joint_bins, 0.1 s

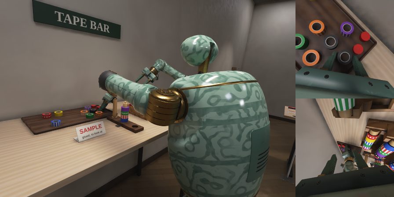R joints 104 28 -58 69 -110 90 80, 699 -92 187, 29 66 -69, -83 -18 -53, 52. L joints 117 12 -111 59 -132 96 65, 730 176 22, 35 36 -86, 70 -71 -1, 50. Torso joints 170. Base. Camera -224 604 345, 74 -63 -22, -63 -77 8

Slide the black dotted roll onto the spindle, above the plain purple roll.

128 128 128 128 128 128 128 121 128 128 128 128 128 128 128 96 128 128 128 128
